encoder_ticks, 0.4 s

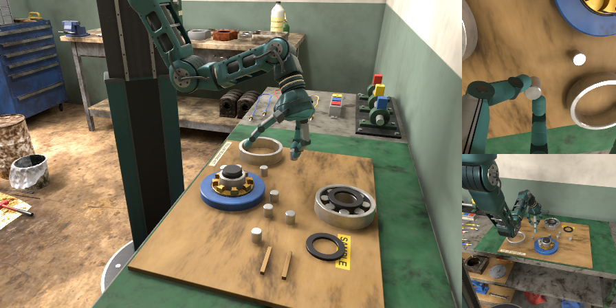R joints -51 20 93 -25 -82 -143, 408 326 101, 0 0 -100, -98 -17 0, 84, tips 0 -20 153, 97 56 136, -16 9 153. Torso joints 782. Base. Camera 1130 -70 502, -85 27 -46, 31 95 -1
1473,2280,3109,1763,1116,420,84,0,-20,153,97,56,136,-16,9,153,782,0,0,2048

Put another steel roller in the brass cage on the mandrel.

1604,2166,3292,1886,1114,219,70,0,-13,150,97,57,135,-6,3,148,782,0,0,2048
